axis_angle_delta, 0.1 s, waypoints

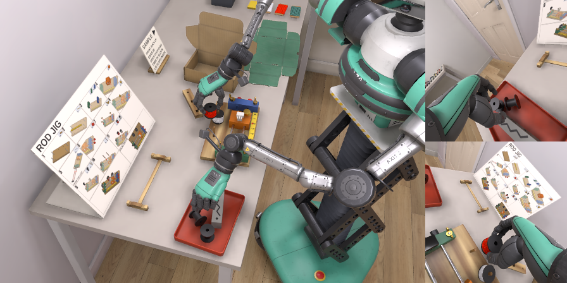R 411 -305 150, -1 1 -100, 99 -12 -1, 36, tips 15 19 124, 24 71 125, 6 70 125, -10 42 56, -22 42 51. L 555 25 106, 5 -1 -100, -88 -48 -4, 28, tips 15 -17 125, 15 -77 125, 7 -44 74, -10 -41 66, -22 -39 60. Base. Camera 787 680 1157, -24 -62 -75, -93 36 1

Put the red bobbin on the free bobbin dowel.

right position: -0.5 1.5 0.4; rotation: 0.93 0.12 -0.35 0.3; gripper: 2.2; thumb: 0.1 2.1 -0.5; index: -0.1 -1.1 -0.3; middle: 0.0 -1.0 -0.3; ring: 0.1 -0.1 0.1; little: 0.0 0.0 0.0
left position: 0.0 0.0 0.0; rotation: 0.57 -0.82 0.07 0.2; gripper: 2.9; thumb: 0.0 0.0 0.0; index: 0.0 0.0 -0.1; middle: 0.0 0.0 0.0; ring: 0.0 0.0 0.0; little: 0.0 0.0 0.0
base: 0.0 -0.1 0.0
